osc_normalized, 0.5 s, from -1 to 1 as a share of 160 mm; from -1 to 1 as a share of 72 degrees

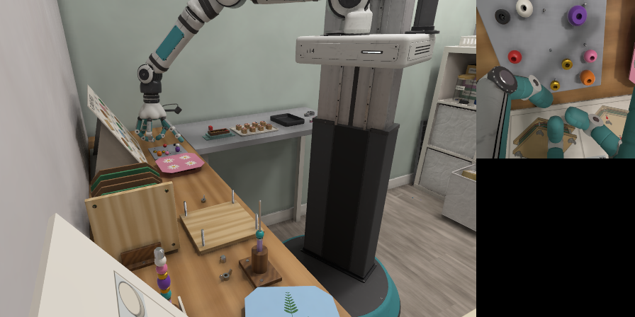R 434 -563 56, 10 4 -99, 99 13 11, 21, tips 0 -18 133, 113 -36 129, 10 15 133, -11 15 133, -113 -37 129. Camera 1029 454 444, -67 -64 -38, -68 73 -2

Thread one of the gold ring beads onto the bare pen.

[-0.005, -0.008, -0.031, -0.002, 0.002, 0.001, 0.74, 0.000, 0.000, 0.000, 0.000, 0.000, 0.000, 0.000, 0.000, 0.000, 0.000, 0.000, 0.000, 0.000, 0.000, 0.000]
